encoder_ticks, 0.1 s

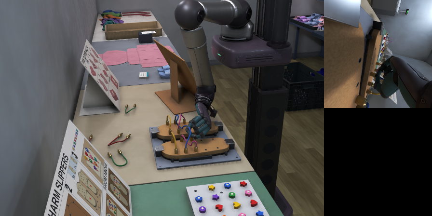R joints -44 82 -3 122 -22 -90 -76, 328 309 55, 78 37 -50, -42 91 2, 0, tips 17 38 106, 19 51 108, 7 44 64, -10 41 57, -22 41 51. Torso joints 826. Base. Camera 547 1405 689, -10 -90 -42, -99 13 -4
1547,2980,2011,3433,1799,1019,1183,0,17,38,106,19,51,108,7,44,64,-10,41,57,-22,41,51,826,0,0,2048

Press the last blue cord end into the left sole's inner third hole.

1548,2993,2011,3425,1799,1016,1181,0,20,58,93,23,34,94,7,44,63,-10,42,57,-21,42,51,825,0,0,2048
